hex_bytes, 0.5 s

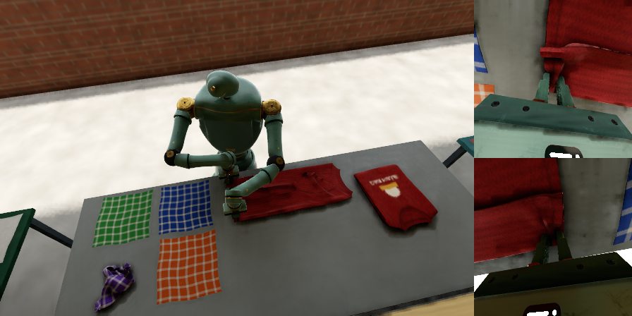R -90 1138 726, 0 100 -1, -99 0 -17, 16. L -53 1138 514, 0 100 0, 99 0 17, 15. Base. Camera 1955, -3 78 62, 100 4 0

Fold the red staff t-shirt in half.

7F97C2802803807800EB67F88307F27FF7F2800EC0800800800
